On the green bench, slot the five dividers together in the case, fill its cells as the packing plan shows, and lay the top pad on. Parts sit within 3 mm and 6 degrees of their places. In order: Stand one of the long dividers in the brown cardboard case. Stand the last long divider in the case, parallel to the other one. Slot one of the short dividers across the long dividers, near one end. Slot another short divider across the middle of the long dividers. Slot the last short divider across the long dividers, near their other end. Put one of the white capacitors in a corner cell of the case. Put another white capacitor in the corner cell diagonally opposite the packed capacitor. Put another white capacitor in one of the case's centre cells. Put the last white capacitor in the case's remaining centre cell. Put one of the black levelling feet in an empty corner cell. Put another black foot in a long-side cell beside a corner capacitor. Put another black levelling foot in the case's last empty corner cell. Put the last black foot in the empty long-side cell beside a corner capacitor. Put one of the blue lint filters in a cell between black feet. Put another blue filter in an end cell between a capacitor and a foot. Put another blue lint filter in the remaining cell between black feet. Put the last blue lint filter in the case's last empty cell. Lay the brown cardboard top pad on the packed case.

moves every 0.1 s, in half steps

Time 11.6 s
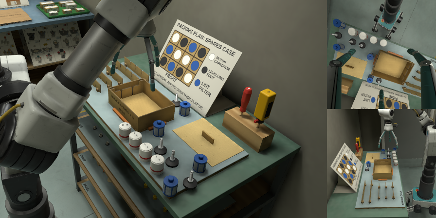C536 R493630483500600500457500590175t500404700i583548700m417548700e497536396

R497498500
B500503500
B499510500
B497521500
B495531500
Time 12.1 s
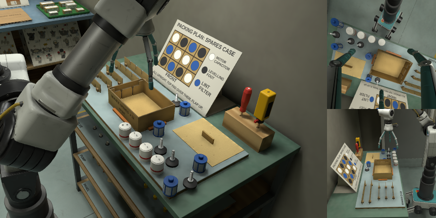C536 R491630487499600501457499590175t500404700i583548700m417548700e495536400

B495541500
B494549500
B493555500
B492559500
B491563500
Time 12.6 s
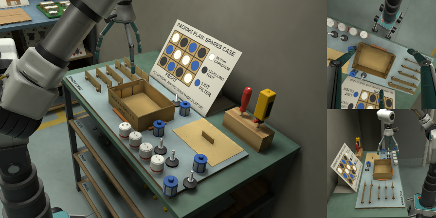C536 R474630513500600500456500590175t500404700i583548700m417548700e479536424

B491566500
R499498499 B491567500
B491566501
B491563501
B492559500
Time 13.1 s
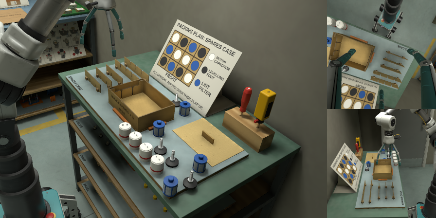C536 R454630543500600500456500590175t500404700i583548700m417548700e460536453

B493553500
B494546500
B495538500
B496529500
B497519500
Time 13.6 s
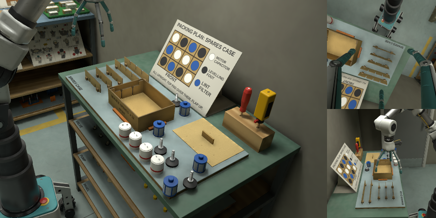C536 R442630561500600500456500590175t500404700i583548700m417548700e447536472

B499509500
hold
hold
hold
hold
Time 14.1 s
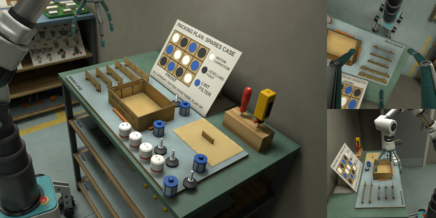C536 R442630561500600500456500590175t500404700i583548700m417548700e446536473

hold
hold
hold
hold
hold
R507506507500490500500t500501500i499499500m501499500
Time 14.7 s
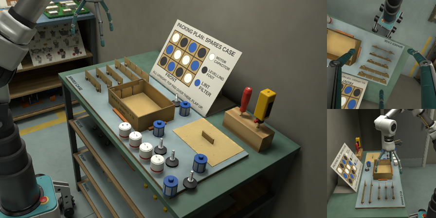C536 R442630561500600500456500590175t500404700i583548700m417548700e446536474

R517514514500478500500t500507500i494497500m506497500
R528524520500466500500t500512500i490494500m510494500
R533528526500458500500t500511500i490495500m510495500
R533530526500454500500t500511500i491495500m509495500
R536530526501452499500t500511500i491495500m509495500
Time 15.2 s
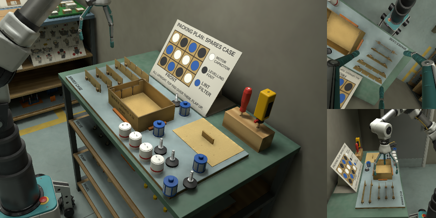C536 R448635566499600500435499576150t500418700i571541700m429541700e452543478

R536530526501452499500t500511500i491494500m509494500
R538530528500452497500t500511500i491494500m509494500
R538530528500454497500t500511500i491494500m509494500
R538530528500454500500t500511500i490495500m510495500
R536530526500454500500t500511500i490495500m510495500
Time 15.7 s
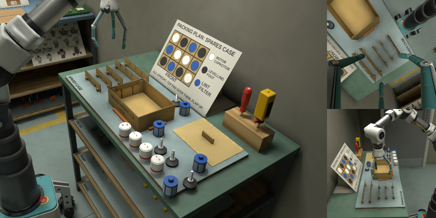C536 R457642571499600500412500547115t500437700i556532700m444532700e458552483

R536530526501454499500t500511500i490495500m510495500
R535530528501452499500t500511500i490494500m510494500
R538530528501452499500t500512500i490494500m510494500
R538532528499454499500t500512500i490494500m510494500
R539532526500454497500t500512500i490494500m510494500
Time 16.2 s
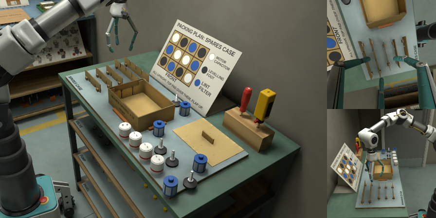C536 R466650577499600500401499512078t500456700i540523700m460523700e462562489

R535530528501454499500t500512500i490494500m510494500
R536530526501452499500t500512500i489494500m511494500
R536530526501452499500t500513500i489494500m511494500
R536530526501454499500t500513500i489494500m511494500
R536530526501454499500t500506500i489493500m511493500
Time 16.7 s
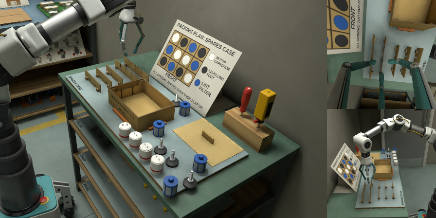C536 R475657583499600500403500476039t500477700i523514700m477514700e465572495

R536530526499454499500t500506500i495497500m505497500
R536530526499454499500i495497500m505497500
R532528525501458499500t500508498i493496497m507496497
R522530517501470499500t500501500i498499500m502499500
R513530510501482499500t500499500
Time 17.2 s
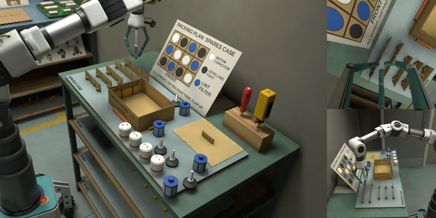C536 R483664589499600500416500446017t500485699i513507698m487507698e464582501

R503524506
R500512503500496497500
hold
hold
R497498500500500500500
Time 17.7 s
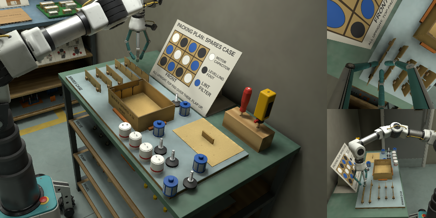C536 R484667589500600500418500442022t500483699i515509700m485509700e464584502

hold
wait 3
R496498501
R493496501
hold
hold
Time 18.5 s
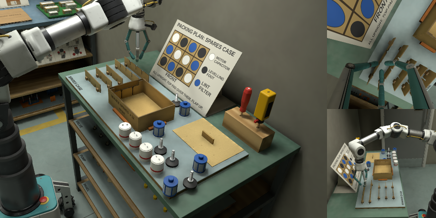C536 R483667589500600500418500442022t500483699i515509700m485509700e464584502

hold
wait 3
R501510496
R504522490
R506528486
R503526489500502500500e507510496
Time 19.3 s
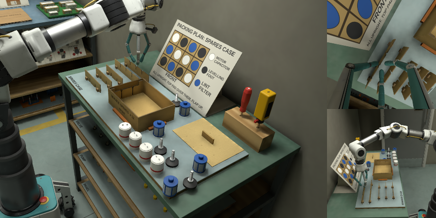C536 R485671588500600500418500442022t500483699i515509700m485509700e466585501

R500528494e503512500
R499532499
R497536500
R497536500t500503500i497498500m503498500
R497526500t500505500i495497500m505497500
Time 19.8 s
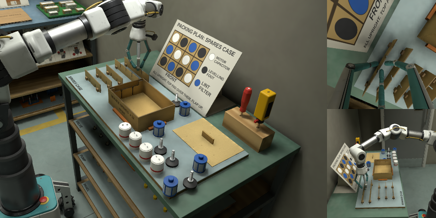C536 R485679587500600500418500443019t500484699i514508700m486508700e466588501

R497518500t500505500
R497508500t500505500i495497500m505497500
R497504500t500505500i495497500m505497500
Rt500505500i495497500m505497500
Rt500501500i495497500m505497500
